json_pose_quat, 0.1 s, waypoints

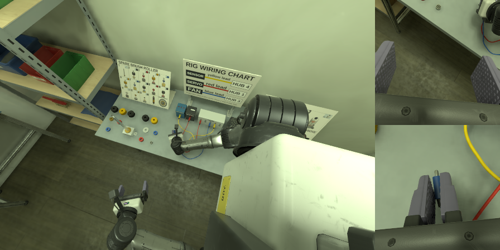R 367 -360 55, 42 -68 -60, -85 -52 0, 11. L 398 23 314, 35 -71 -62, -89 -45 1, 94. Base. Camera 178 -57 963, 12 -39 -91, -96 -29 0
{"right": {"position": [0.367, -0.360, 0.055], "rotation": [0.217, 0.779, -0.439, 0.391], "gripper": 0.011}, "left": {"position": [0.398, 0.023, 0.314], "rotation": [0.233, 0.766, -0.470, 0.371], "gripper": 0.094}, "base": [0.000, 0.000, 0.000]}

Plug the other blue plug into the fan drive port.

{"right": {"position": [0.239, -0.388, 0.095], "rotation": [0.258, 0.730, -0.516, 0.365], "gripper": 0.000}}
